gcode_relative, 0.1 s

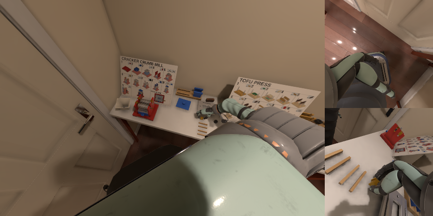R 232 -453 877, 0 0 -100, 73 69 0, 26, tips 12 20 104, 18 58 106, 3 59 106. L 160 204 618, 53 -68 -51, 27 -43 86, 81, tips 13 10 103, 18 -89 104, 3 -90 105. Base. Head -29 57. Camera 51 -35 1562, 47 -26 -84, -48 -88 0

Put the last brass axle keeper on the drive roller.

T1 G91 G1 X0.0 Y0.0 Z0.0 A0.0 B0.0 C0.0 S26.8
